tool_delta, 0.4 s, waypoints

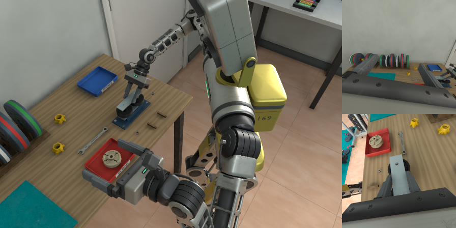R -193 966 882, -40 69 -60, -83 0 56, 37. L -150 569 333, -87 7 50, 50 24 83, 110. Base. Camera 1069, 0 77 63, 100 0 0

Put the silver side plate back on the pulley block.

R497500503500500500490 L500500500 B500500500
